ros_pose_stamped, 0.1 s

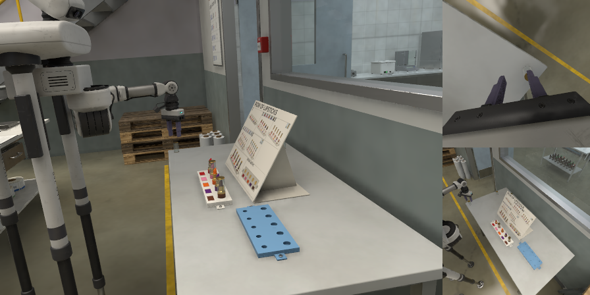R 507 482 103, 0 0 -100, -69 72 0, 44. Base. Camera 479 -1170 459, 14 95 -26, 98 -17 -7
pose: {position: {x: 0.5068, y: 0.4823, z: 0.1027}, orientation: {x: 0.371, y: -0.929, z: 0.001, w: 0.001}}
gripper: {position: 0.0444}
base: {forward: 0.0000, left: 0.0000, turn_left: 0.000}

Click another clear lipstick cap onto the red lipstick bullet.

pose: {position: {x: 0.4988, y: 0.5146, z: 0.0921}, orientation: {x: 0.411, y: -0.911, z: -0.001, w: 0.002}}
